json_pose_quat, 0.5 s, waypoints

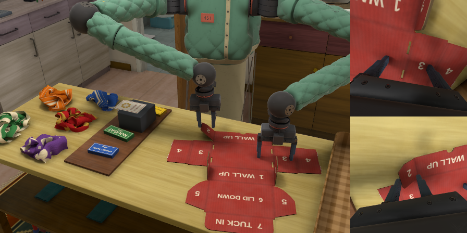R 660 22 62, 0 5 -100, -2 100 5, 41. L 757 280 15, 0 0 -100, -3 100 0, 100. Base. Camera 1838 185 825, -83 -20 -52, -21 98 -4
{"right": {"position": [0.660, 0.022, 0.062], "rotation": [0.001, 0.012, -1.000, -0.024], "gripper": 0.041}, "left": {"position": [0.757, 0.280, 0.015], "rotation": [0.000, 0.015, -1.000, 0.000], "gripper": 0.100}, "base": [0.000, 0.000, 0.000]}

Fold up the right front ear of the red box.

{"right": {"position": [0.659, 0.081, 0.072], "rotation": [0.000, 0.013, -0.999, -0.035], "gripper": 0.040}, "left": {"position": [0.757, 0.280, -0.002], "rotation": [-0.001, 0.015, -1.000, 0.000]}, "base": [0.000, 0.000, 0.001]}
